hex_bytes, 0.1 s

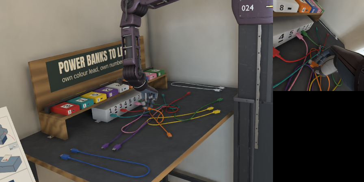R 11 433 1202, 0 100 0, 61 0 79, 11, tips 12 28 105, 21 50 106, 5 51 105, -9 36 47, -19 35 43. Base. Camera 1322, -2 29 96, 100 9 0

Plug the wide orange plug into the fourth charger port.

85E7F38097E980B81BFFF800800800800800800800800800800800800800800800800800800
